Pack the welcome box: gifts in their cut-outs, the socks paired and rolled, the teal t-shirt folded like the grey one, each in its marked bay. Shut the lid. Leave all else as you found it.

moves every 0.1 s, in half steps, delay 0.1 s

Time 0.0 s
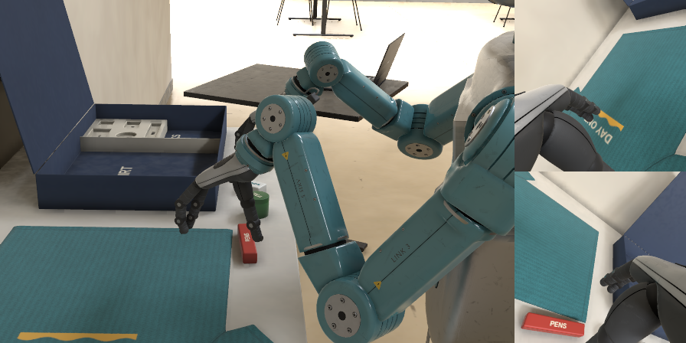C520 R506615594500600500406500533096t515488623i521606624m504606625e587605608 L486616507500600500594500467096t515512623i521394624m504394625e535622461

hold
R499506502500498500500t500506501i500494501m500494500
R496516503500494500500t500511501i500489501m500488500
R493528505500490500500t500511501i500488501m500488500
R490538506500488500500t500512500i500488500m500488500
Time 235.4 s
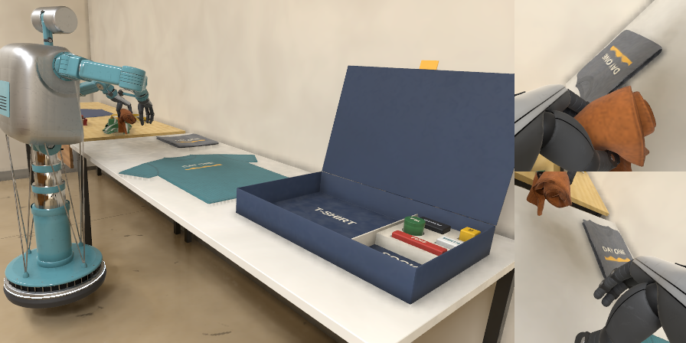C515 R365579752500600500524500597049t515515624i521579625m504578625e376522658 L318585819500600500425500434020t515472624i521436626m504437625e235552834

R561486491500524500500 L553446507500510500500
R555488491499522498500 L549452507499508498500
R547490493499518498500 L542458506499508498500
R536492493500514500500 L530468504
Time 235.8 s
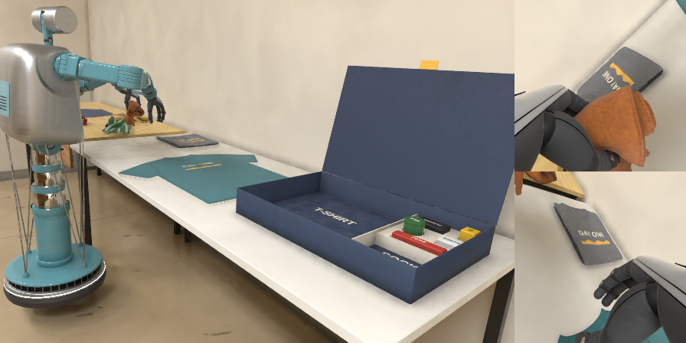C515 R378576750500600500541500591049t515515624i521579625m504578625e376521656 L330574820500600500421500438020t515472624i521436626m504437625e245546833

R524494496500510500500 L521476504502504499500
R513496499 L512488502
hold
R500500500
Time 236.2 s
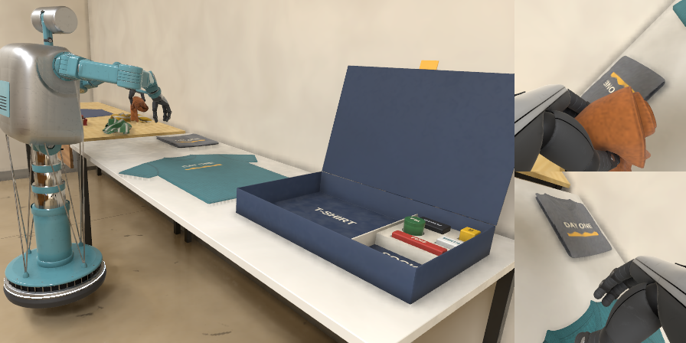C515 R384575749500600500548500588049t515515624i521579625m504578625e375520655 L335569821500600500419500441020t515472624i521436626m504437625e250542833

hold
hold
hold
hold
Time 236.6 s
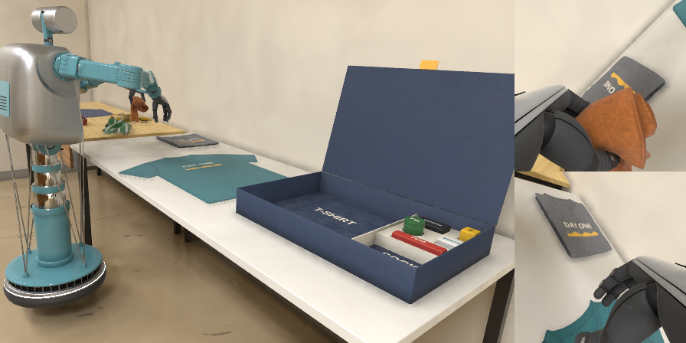C515 R384575749500600500548500588049t515515624i521579625m504578625e375520655 L335569821500600500419500441020t515472624i521436626m504437625e250543833

hold
B500498500
L500500500498500501500 B500497500
B500496500
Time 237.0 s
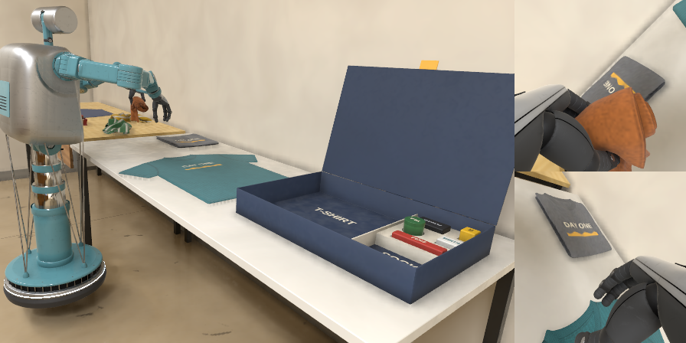C515 R384575749500600500548500588049t515515624i521579625m504578625e376520655 L335569821500600500419500441020t515472624i521436626m504437625e250543833

B499494499
B499493499
B499492499
B500491499
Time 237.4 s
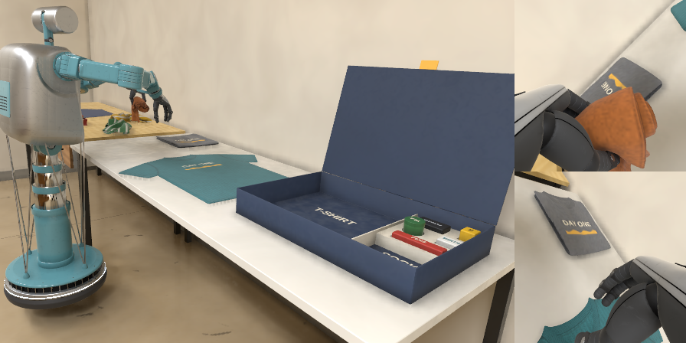C515 R386575747500600500548500588049t515515624i521579625m504578625e377520653 L336569819500600500419500441020t515472624i521436626m504437625e252543831

B500491499
B499490500
B499490500
B499490499
